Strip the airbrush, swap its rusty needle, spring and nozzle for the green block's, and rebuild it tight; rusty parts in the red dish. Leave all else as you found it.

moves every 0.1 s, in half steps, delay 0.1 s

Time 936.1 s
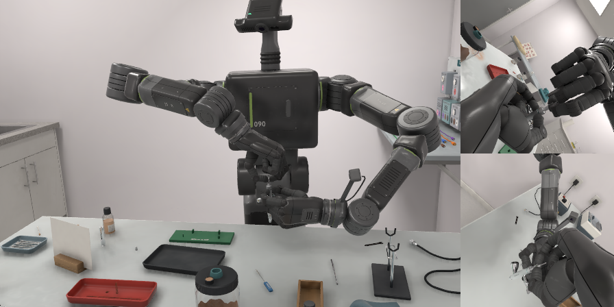C514 R518578480507600502599494492000t518537606i520554608m506545563r490541557l478541552e430519524 L516583483429479567569498572000t518464606i519445608m507455562r489457555l477458551e617557513

R501498502499574503500
R502498504500558500500e555392530
R501498502500540500500
R501498502500530500500
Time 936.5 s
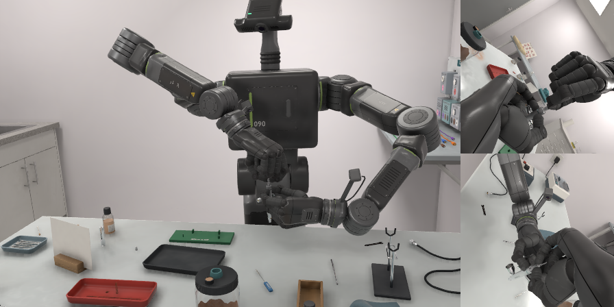C514 R518578480506600499584495447000t517537606i520554608m506545563r490542556l478542551e436498531 L516583483429479567569498572000t518464606i519445608m507455562r489457555l477458551e617557513

R498498501500526500500
R497498503500524500500e563446518
R497498503501524502500e544466511
R499498503501526502500e529480507
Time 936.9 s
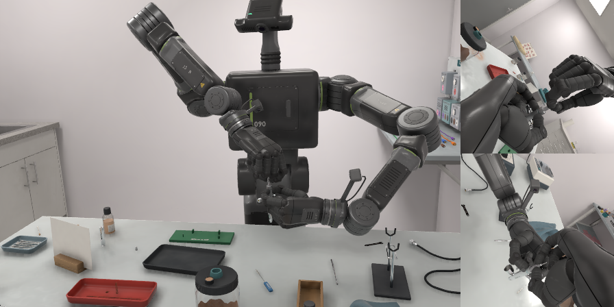C514 R518578480506600498572494431000t518537606i520554608m506545563r490542556l478542551e448484536 L516583483429479567569498572000t518464606i519445608m507455562r489457555l477458551e617557513

R499500503501530502500e513494501
R499500503500532500500
R499498503500534500500e480520489
R499498503500538500500e477528482
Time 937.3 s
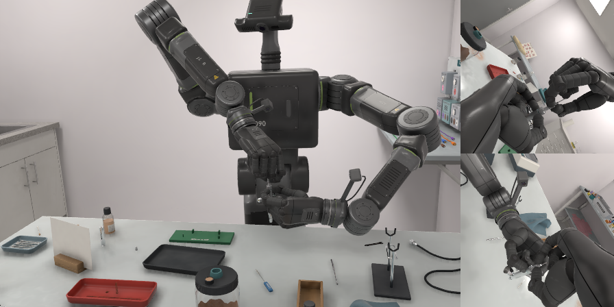C514 R518578480504600498557496418000t518537606i520554608m506545563r490542556l478542551e452482536 L516583483429479567569498572000t518464606i519445608m507455562r489457555l477458551e616557513

R499498503500552500500e482534475
R499498503500566500500e496540467
R500498504501572502500e511542460
R500498504501572502500
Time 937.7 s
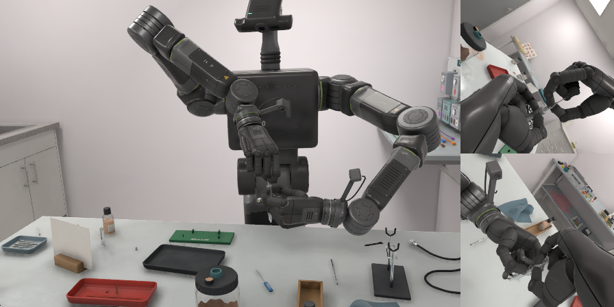C514 R517578480503600496524496403000t517537606i520554608m506545563r490542556l478542551e448489532 L516583483429479567569498572000t518464606i519445608m507455562r489457555l477458551e617557513

R500498504501574502500
R500500504502570504500e559512474
R500498504502560504500e536534467
R499498503501544502500e518538470
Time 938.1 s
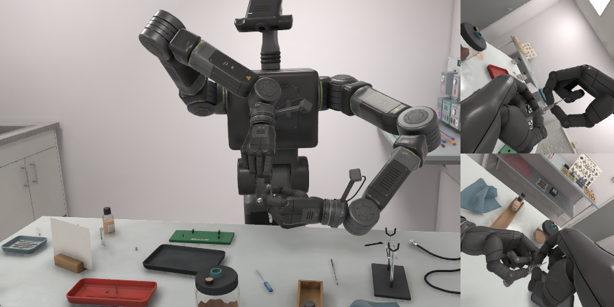C514 R517578481500600496474496404000t517537606i520554608m506545563r490542556l478542551e457492526 L516583483429479567569498572000t518464606i519445608m507455562r489457555l477458551e617557513

R496498502500522500500
Rt503507497i501493495r500501500
hold
hold
